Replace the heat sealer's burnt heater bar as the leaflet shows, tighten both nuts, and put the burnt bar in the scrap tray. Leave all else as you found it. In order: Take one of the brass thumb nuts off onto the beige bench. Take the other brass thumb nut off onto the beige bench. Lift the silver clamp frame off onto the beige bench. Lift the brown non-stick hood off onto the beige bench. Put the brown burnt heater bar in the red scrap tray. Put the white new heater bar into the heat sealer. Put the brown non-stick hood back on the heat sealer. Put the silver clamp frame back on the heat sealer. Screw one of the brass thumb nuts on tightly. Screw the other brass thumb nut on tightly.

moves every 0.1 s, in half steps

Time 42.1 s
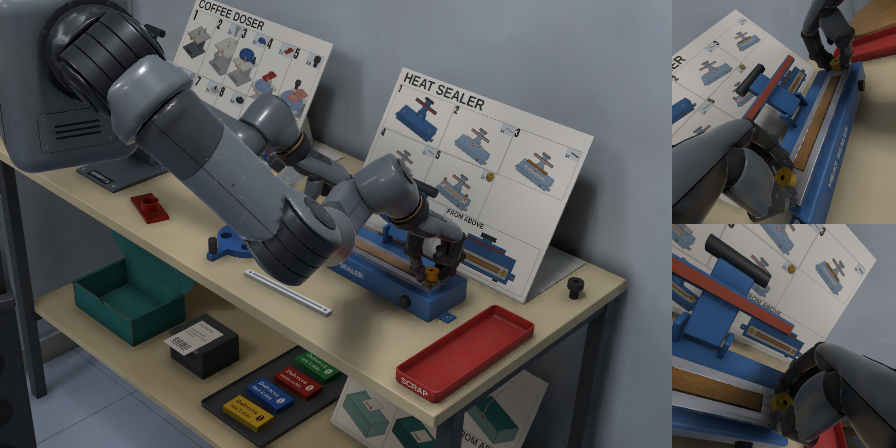C530 R542732617500600499584500555016t518530623i525563624m506561623r487542557e492660521 L499733657500600499404499472016t516469623i525435625m506437623r486457557e393670686

R504500497500406502500 L501498496502406500500
R504502497500426502500 L501498496502426500500
R504500499500438502500 L499498496500436500500e533528444
R504500497500442502500 L502498498500442500500
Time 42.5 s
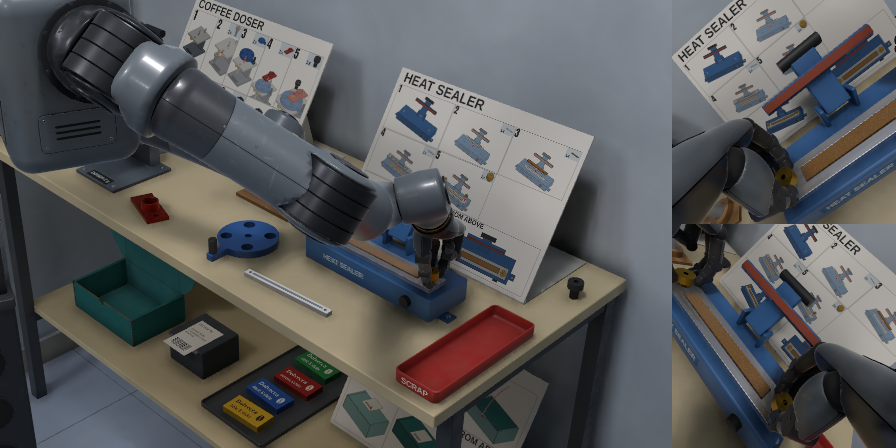C530 R542731617500600499538501592016t518530623i525563624m506561623r487542557e502644521 L499733657501600500437500423016t517468623i525435625m506437623r486457557e398680670

R506500497500446500500e533440537 L502498498500446502500
R506500497500450500500 L502498498500448502500
R504500499500450500500t499519494r500501499e505502528 L502498498500450502500
R504500501500448500500e491536522 L502498498500448502500e540504463
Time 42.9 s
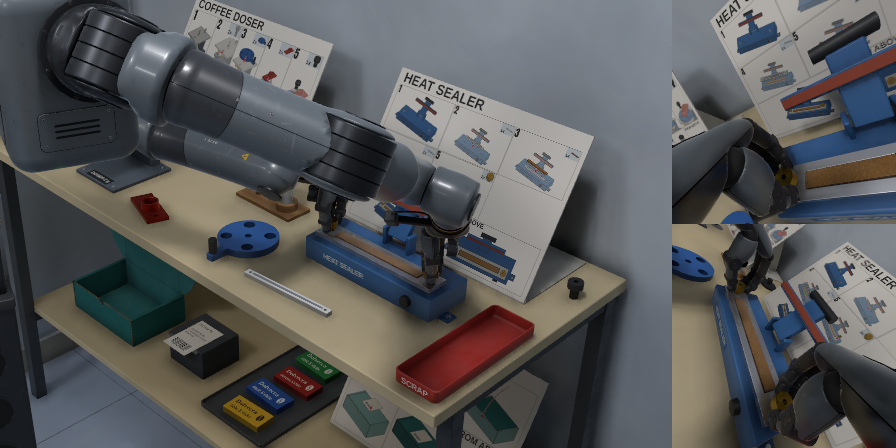C530 R542731617500600500500500600016t518530623i525564624m506562624r486542557e507637527 L499732657501600500471500404016t518469623i525435625m506438623r486457557e405683660

R504500501500432500500e484554539 L502498500500432502500
R502500502500416500500 L502498502500416502500
R503500504500414502500 L502498502500414502500
R503500504498416502500 L502498502500418502500e567478452
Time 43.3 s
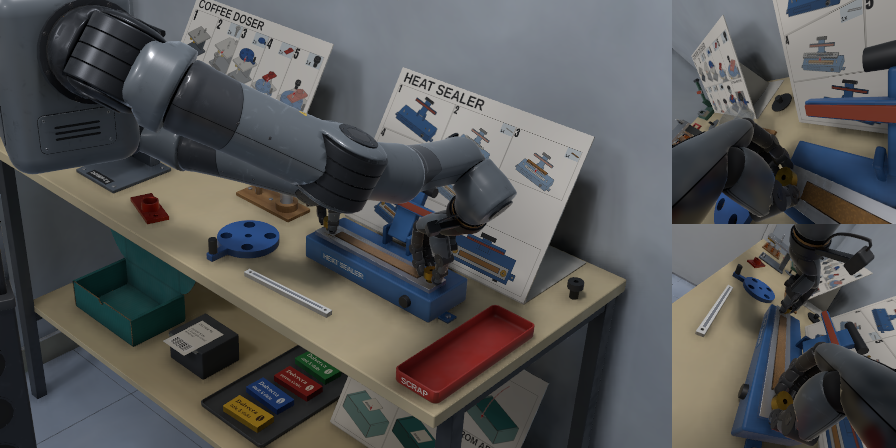C530 R542732617500600500446500584016t517531623i525564624m506562624r486543556e505645540 L499732656501600500527500404016t518469623i525435625m506438623r486457557e417682647

R501498504500426500500 L503496504500426500500e561476453
R499498504500454500500 L503496504500454500500
hold
L500498502500498502500
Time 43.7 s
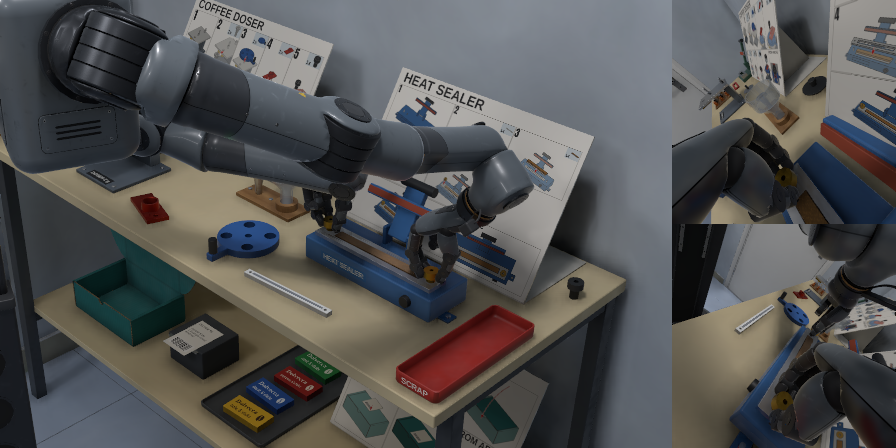C530 R542732617500600501420500561016t517531623i525564624m506563624r486543556e503645556 L499732656501600500559500419016t517469623i525436625m506438623r486457557e425679641

hold
Rt500511497i500495499m500494498 Lt502486496i499508498m500504499
R499498504500502500500t500504499i500498499m500498499 L500496502500504500500t501495499i500503499m500502499
R499498504500508500500t500499500i500501500m500501500 L500498502500510500500t500501500i500499500m500499500
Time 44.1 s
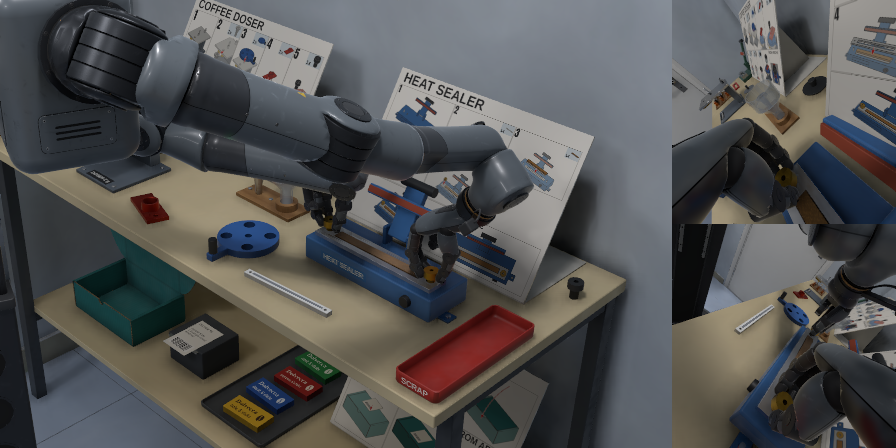C530 R542732617500600500421500561017t517530623i525564624m506563624r486543556e503645556 L499732656501600500558500419017t516470623i525435625m506438624r486457557e425679641

R499500504500518500500i500502500m500502500 L500498500500520502500t500501500i500499500m500499500e490504522
R501500504500534500500t500499500i500502500m500502500 L500498500500534502500t500501500i500498500m500498500
R502502502500562500500t500499499i500503500m500503500 L500500500500562502500t500502500i500498500m500498500
R502502498500588498500t500495499i501506500m500506500r500499502e509494383 L498500498502590502500t500506500i501495500m500494500r500501501e434518566
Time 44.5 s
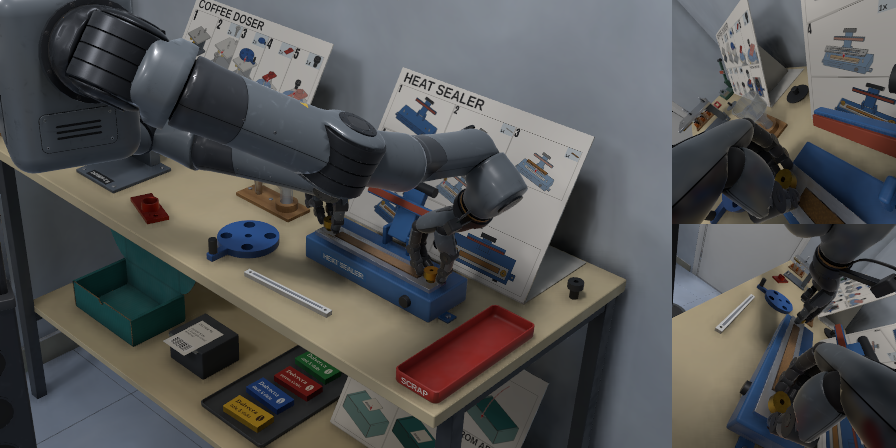C530 R543732618500600499441501581023t517527623i525567624m506565624r486543556e504645544 L500732657500600500533500406022t516473624i525433625m506435624r486457557e419681647

R499500496502586500500t500493500i501506501m500507501r500499505 L493500497502588502500t501508500i501494500m500492500r500501505
R495498497502574500500m500506501r500499505 L493502497500574502500r500503507
R500500498502566500500r500499505 L498502498498564500500t500503500m500497501r500502507
R502502498502562500500t500499500r500499505 L498502500500562500500r500501505
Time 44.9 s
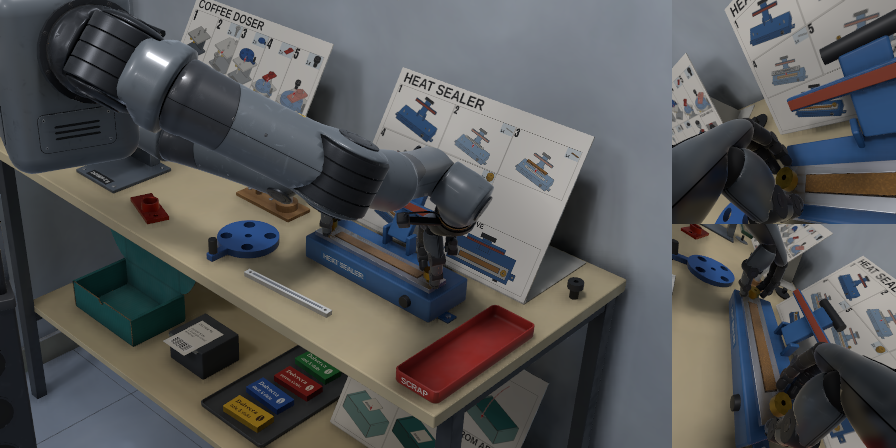C530 R543731617500600499495501600036t517520623i526573625m506572625r487542562e505642527 L499732657500600501476501403036t517480624i526427625m506427624r487460564e407682661

R500502498502562500500r500499504e485516460 L498500500500562500500
R498500500502560498500r500499503 L498500498500562500500
R496500501502562498500 L498500498500562500500r500500501
R498500502500574498500 L500500500500572500500
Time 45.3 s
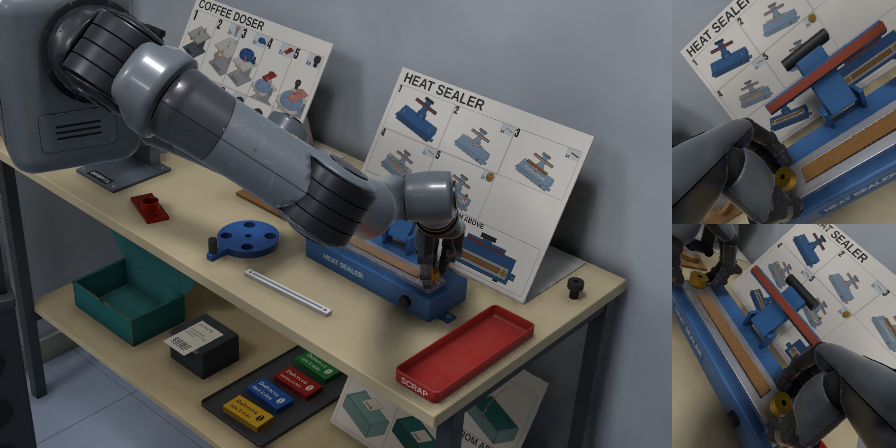C530 R542731617499600500540500592036t517520623i526573625m506573625r487540566e500649520 L499732656500600501434501425036t517480624i526427625m506427625r487460566e399679672

R502504500500592498500 L500502502500590500500
R506502499500602498500 L500500502500600500500
R504502497500608498500 L498498502500606500500e495418592
R504500497499606496500 L500500502498604500500
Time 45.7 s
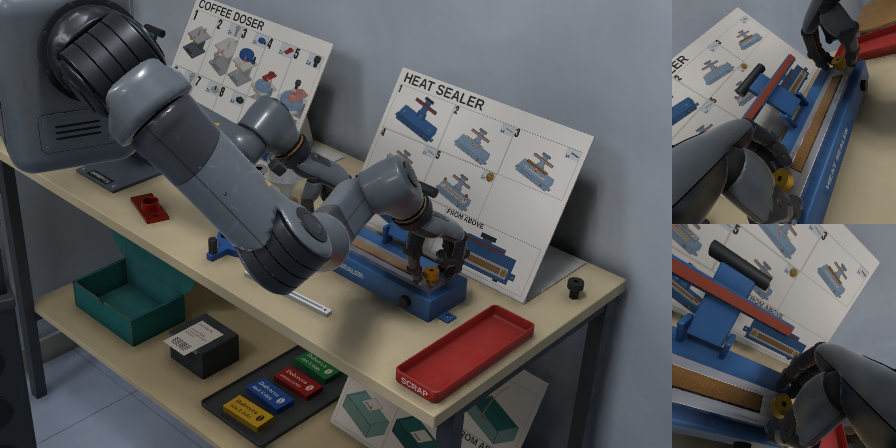C530 R543731617498600501591501541036t517520623i526573625m506573625r487540566e487666524 L499733656500600502401500488036t517480624i526427625m506427625r487460567e394666690

R501502496497604496500e465544581 L501500504498602500500
R499504496496592499500 L503498504498590500500
R502500498498574498500 L503498506498572500500
R500500498498562498500 L503498506498560502500
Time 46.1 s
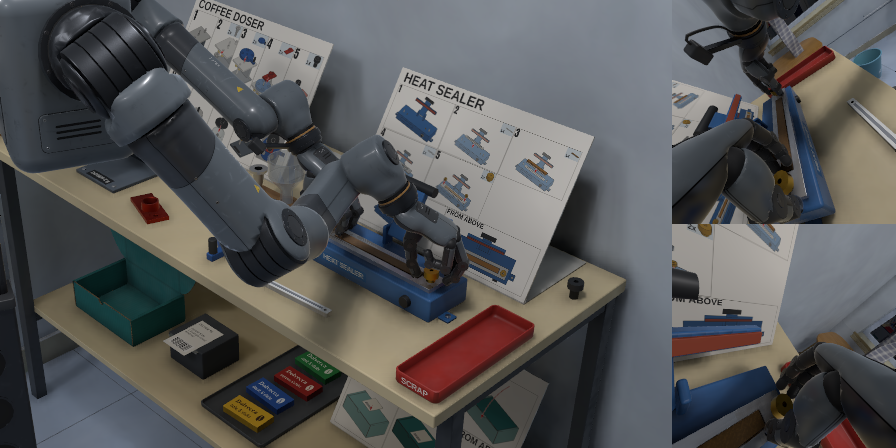C530 R543732617500600501598501481036t517520623i526573625m506573625r487540566e481673540 L499733657501600501413500549036t517480624i526427625m506427625r487460567e406645703

R498502498498558500500 L501498506500554502500e573426510
R498502498498558500500e498490563 L503498508502554502500
R498500498498560500500 L505498503500560502500e536500486
R500498500498562500500 L504498499500562502500e521536478
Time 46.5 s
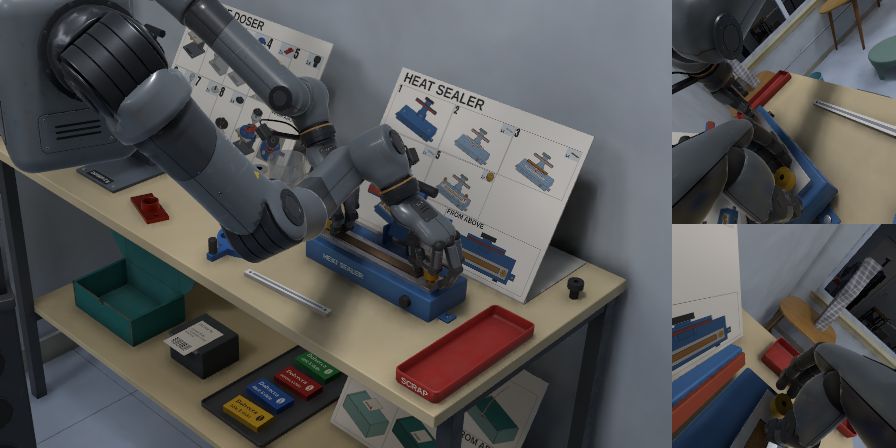C530 R543732616500600501580501440036t517520623i526573625m506573625r487540566e479672554 L500733658501600502441499581036t517480624i526427625m506427625r487460567e418635703

R500500500498564500500 L502498498500564502500
R500498500498578500500 L502498500500580502500
R498500500500590500500e511434604 L504498499500594502500
R496500501500566500500 L504498497500568502500
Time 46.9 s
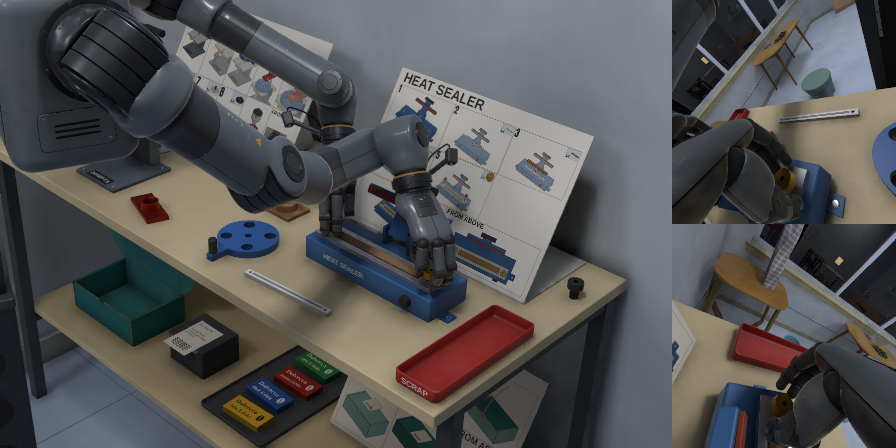C530 R542732617500600501527501404036t517520623i526573625m506573625r487540566e480663573 L499732658501600500502499600036t517480624i526427625m506427625r487460567e427642696

R500496498498526500500 L504496499500528502500
hold
R498498500500500500500
R500500500
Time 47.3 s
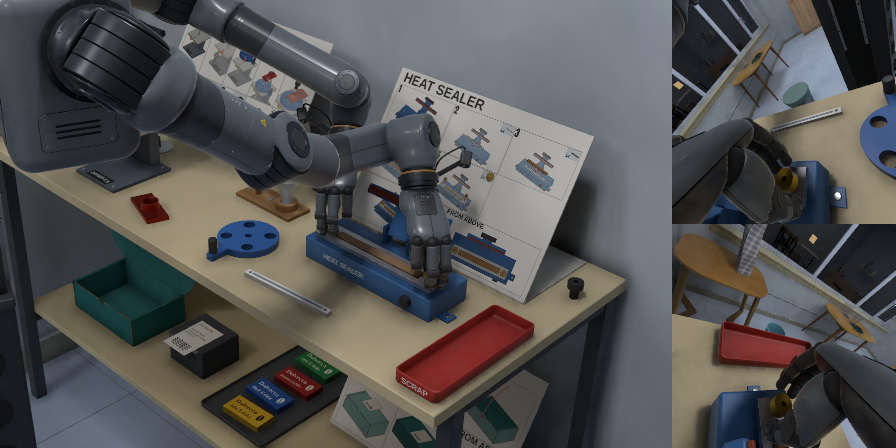C530 R542732616500600500515500401036t517520623i526573625m506573625r487540566e480659578 L500732657500600500514500599036t517480624i526427625m506427625r487460567e430642693

hold
Rt500501501i500497500m500498500 Lt500498500i500502500m500502500
Rt500507501i499492500m500492500 Lt500492500i499507500m500508500
Rt500512500i499489500m500489500 Lt500488500i499511500m500511500
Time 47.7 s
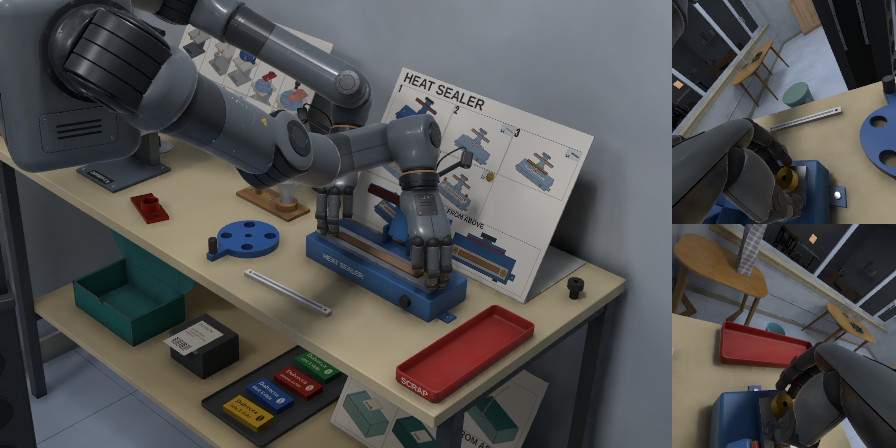C530 R542732616500600500515500401032t517522624i526570625m506570625r487540566e480659578 L500732657500600500514500599031t517478624i526430625m506430625r487460567e430642693

Rt500506500i499494500m500494500 Lt501495499i500502499m500502499r500500499
Rt500501499 Lt500501500i500502500m500501500r500501500
Rt500507498i500496499m500498499 Lt500498499i500503499m500502499r500500501
Rt501515495i499492497m500494497r500500497 Lt501490498i499507499m500507499r500500499
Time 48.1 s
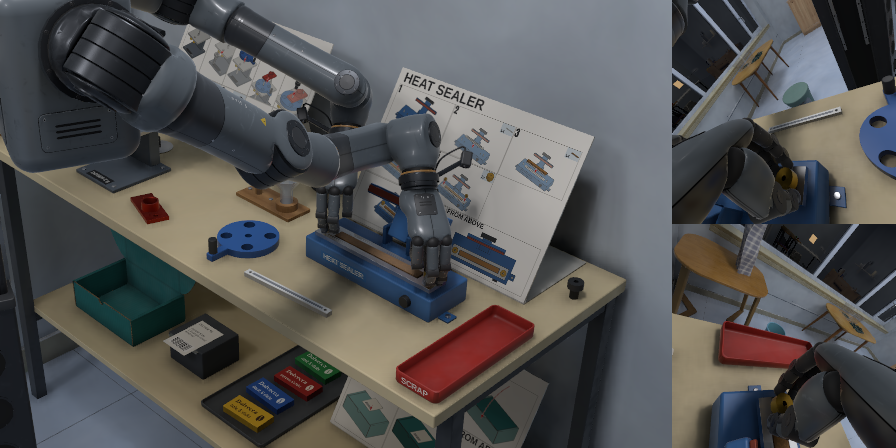C530 R542732617500600500516500401020t517527624i525564625m506564625r487540566e480659578 L500732657500600500514500599021t517473623i525434625m506435624r487460567e430642693

Rt502521493i499489496m500491496 Lt502482495i499510497m500509497r500500497
R500498500500498500500i499491497r500500497 L500500500500496500500t502483495i499510497m500507497
R502498500500468500500t502520494i499490497m500492497r500500497 L498500500500468500500t502485496m500506498r500500497
R502498498500430500500r500500497e505558410 L498500500500432500500t502487497i499508498m500505498r500500497
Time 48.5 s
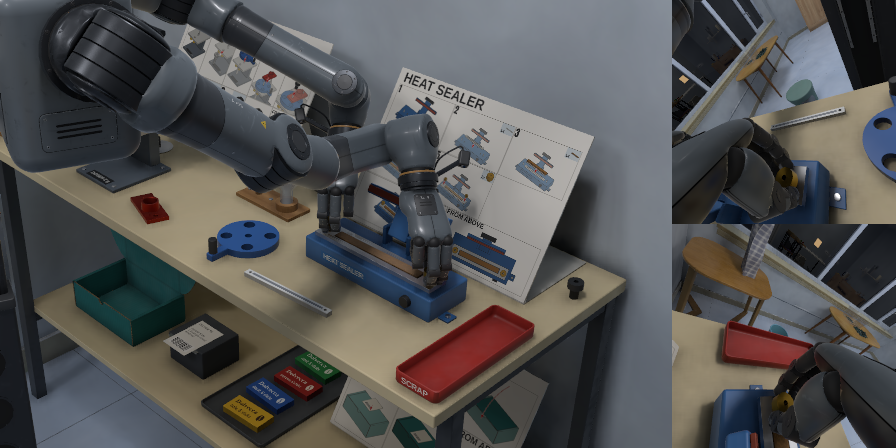C530 R542732617499600500525500403016t516529623i525562624m506562624r487540562e480662574 L500732658500600501504499600016t516470623i525435624m506439624r487460564e428642695

R502498498500416500500r500500497 L498500498500416500500t502486496i499509497r500500497
R500498498500418500500t503520494r500500497 L498502498500418500500t502484495i499510497m500506497r500500497e447476535
R501500496500422500500 L496502499500422498500t503481494i499512497m500508497r500500497
R501500496500428500500 L496502499498428498500e455488522
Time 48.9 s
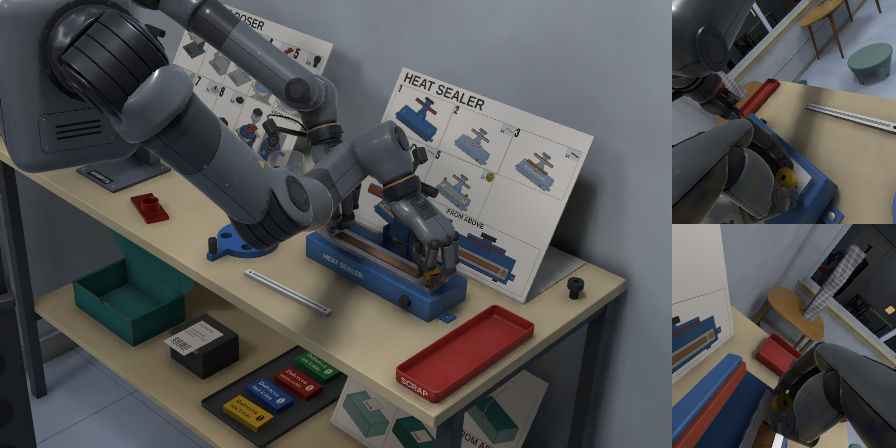C530 R543732617500600500576500435016t517529623i525562624m506561624r487540559e482671554 L500732658500600502446498584016t516470623i525436624m506439624r487460560e417638703

R501500496500434500500r500501498 L495502497496434499500r500499498e444526507
R501500496500436500500 L497500494498438498500
R503500495500432500500e522486423 L497500492500432500500
R503500495500424500500r500502499 L497500492500424500500r500499499
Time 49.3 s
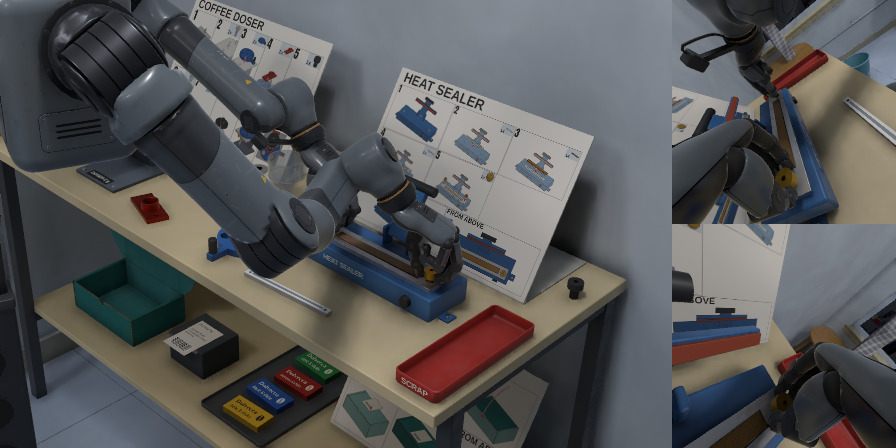C530 R543732617500600500596500473016t517529623i525562624m506561624r487541557e485670538 L500732658499600501416499554016t515470623i525436625m506439624r487459558e405647702

R503500495500416502500 L497500492500416498500
R503500495500408502500 L499500492500408498500
R503500495502400502500e537446431 L499500494500400498500t506482494r500499499
R504500497502396502500 L499500494500396498500
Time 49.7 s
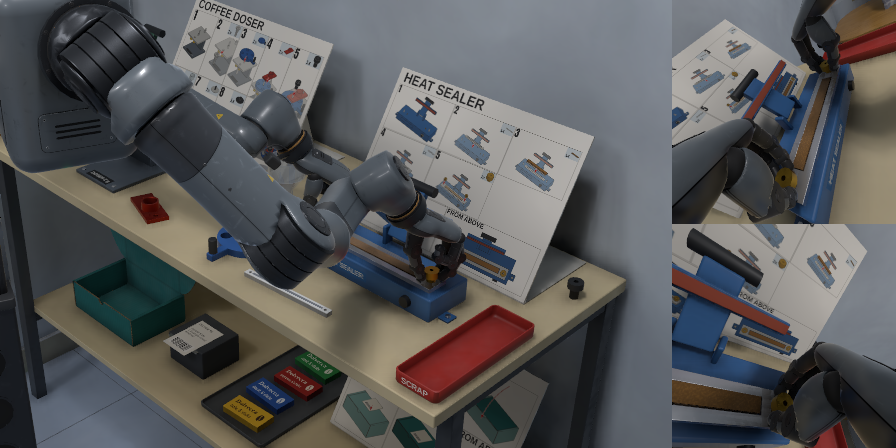C530 R542732617500600499589500546016t517529623i525562624m506561624r486543556e491662523 L499732658500600500402500482016t515469623i525436625m506438624r487458557e393668688

R502500498500400502500 L499500494500398500500e513570409
R502500498500414500500 L499498494500414500500
R504500497502432502500 L499498496500432500500
R502500498500438502500 L499498496500436500500
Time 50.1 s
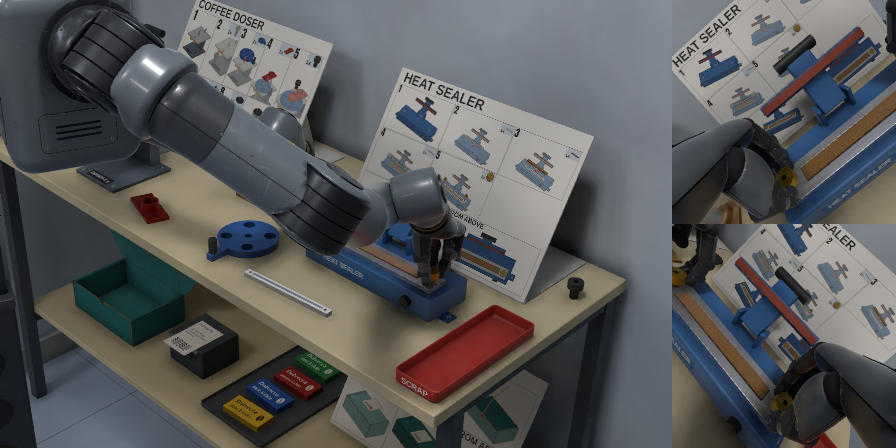C530 R542731617500600500543500590016t517529623i525562625m506561624r486543556e501647520 L499732657500600500432500427016t517469623i525435625m506439624r486457556e397680671

R504500497500442500500 L501498496500442500500
R505500495500448500500 L501498496500446500500e537512453
R506498497500452500500 L501498496500450500500
R504498499500452500500 L502498498500450502500e540504461
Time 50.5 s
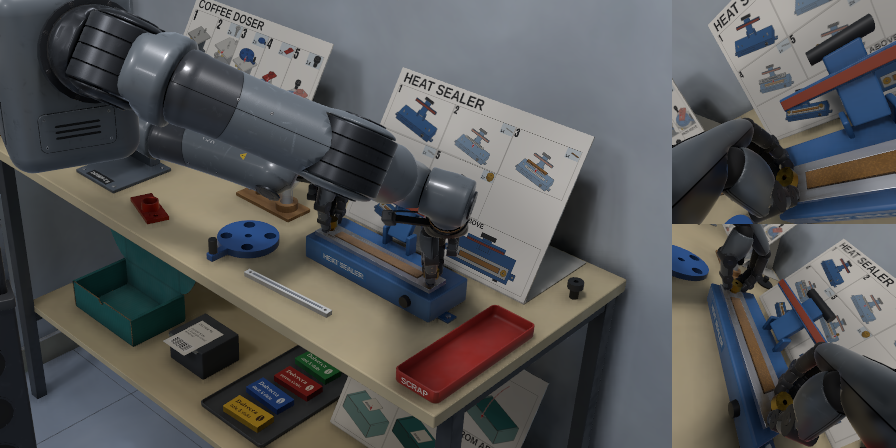C530 R542731617500600500508500600016t518530623i525563625m506561624r486543556e507636527 L499732657501600500463500407016t517469623i525435625m506439624r486457556e404683660

R504498501498440500500e487548531 L502498498500440502500e550500459
R504498501498420500500t500519494i499489496 L504498499500422500500
R502498502500410502500 L504498501498412500500
R502498502500412502500 L504498501498412500500e570480444
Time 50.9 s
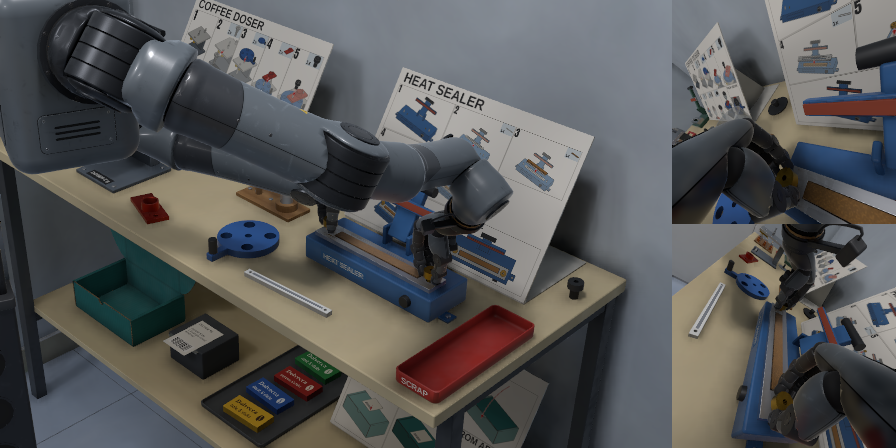C530 R542731617501600500459501591016t518530623i525563625m506562624r486543556e505644539 L499732657501600501513501401016t517470623i525436625m506439624r486457556e416682648

R503496504500418502500 L505498503500416500500
R501496504500444500500 L503498504500444500500e545480456
R501496504500478500500 L502498502
hold
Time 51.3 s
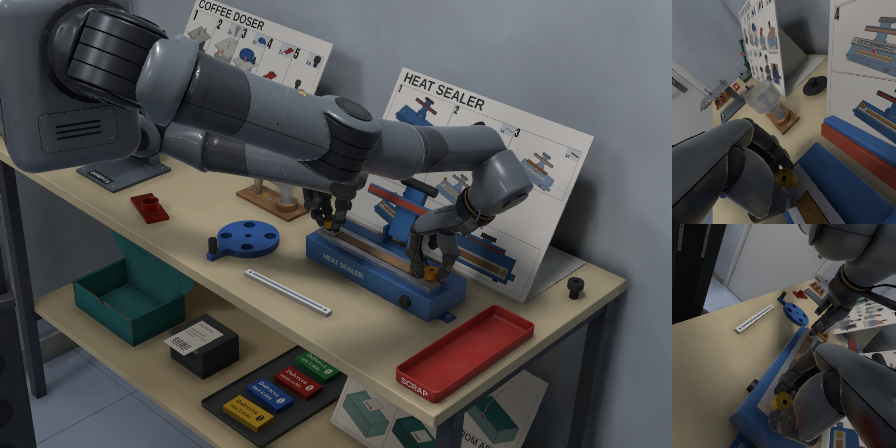C530 R542732617500600501421500561016t517530623i525563624m506562624r486543556e503644556 L499732656500600500558500419016t516470623i525436625m506439624r486457556e425679640

L502498502500500500500
Rt500516495i499490497m500493497 Lt503484495i499510496m500506497
R499498504500502500500t500507498i500496499m500497499 L502498502500504500500t501493499i500504499m500502499
R499498504500506500500t500499500i500501500m500501500 L502498500500508500500t500501500i500499500m500499500e496502511
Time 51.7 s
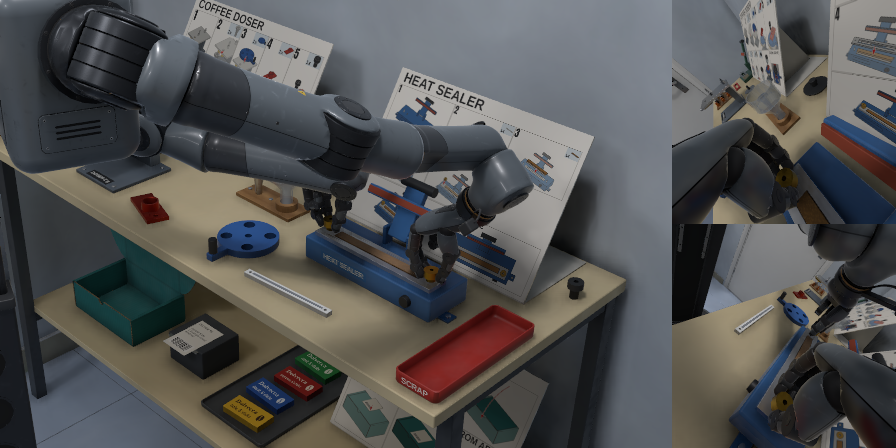C530 R542732617500600500421500561017t517529623i525563625m506562624r486543556e503644557 L499732656500600501558501419016t516470623i525436625m506439624r486457556e425679640

R500498502500516500500t500499500 L502498500500516500500t500501500i500499500m500499500e488504524
R500498502500528500500t500499500i500502500m500502500 L502498500500530500500t500502500i500499500m500498500
R502500500500556498500t500499500i500502500m500503500 L500500500500558500500t500502500i500499500m500498500
R502502498500586498500t500497500i500504500m500506500 L500500498500586500500t500504500i500495500m500496500r500500501e434520564
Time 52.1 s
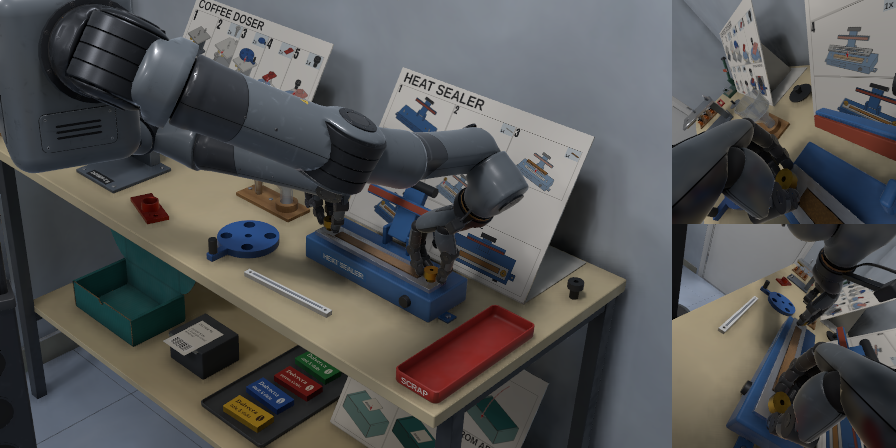C530 R543731618501600499438501579022t517527624i525566625m506564624r486543556e505645545 L499732657500600501536501407021t516473623i525434625m506436624r486457556e420681646

R497500496502590500500t500493500i501507500m500508500r500499505 L497500496500590500500t500508500i501492500m500490500r500501505
R497500496502580500500t500494500m500507500 L495502497500578500500t501506500i501494500m500490500
R500502498502570500500r500499505e496492442 L496502501500570500500m500494500r500501505e445502548
R500502500502566500500r500499505e490502451 L498502500500566500500m500499500r500501505
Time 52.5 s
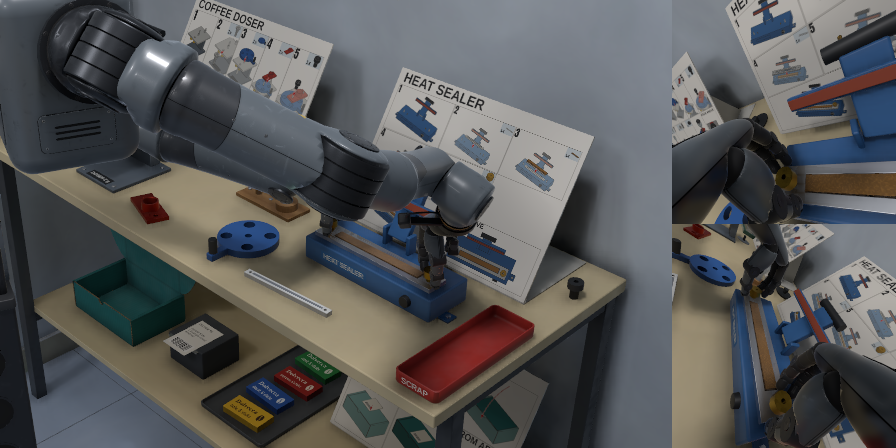C530 R543731617500600499495501600035t517521624i526572625m506572624r487542561e505643527 L499732656500600501476501403037t517480623i526427625m506426624r487459561e407682660

R498502500502564500500r500499505 L500500500500562500500m500501500r500501505
R498500500502562500500r500499504 L500500498500560500500
R496502501502562500500 L498500500500562500500
R498502500502574498500 L498500502500574500500e461466571
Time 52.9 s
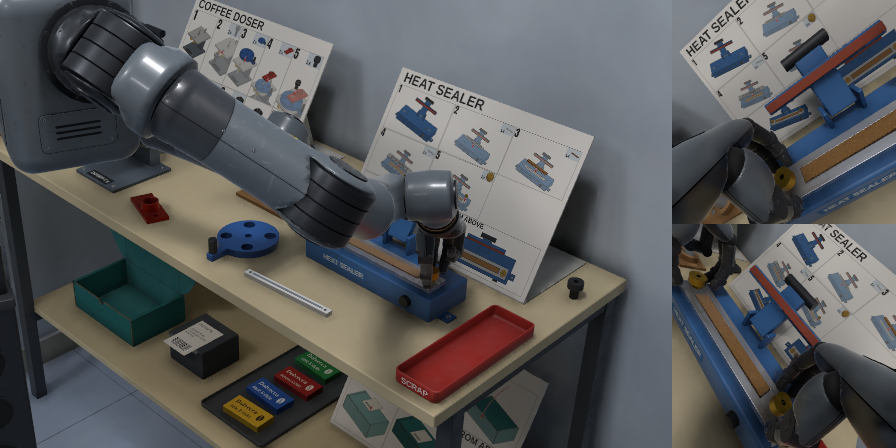C530 R543731617499600500535501594036t517520624i526573625m506573624r487540566e499649520 L499732656499600501439500421037t517480623i526426625m506427624r487460566e398679671

R500502500500590498500 L498500502500590498500
R502500500500602498500 L498500502498600500500
R504500499499608496500 L500500502498606500500e495420592
R504502497499608496500 L502500502498606500500
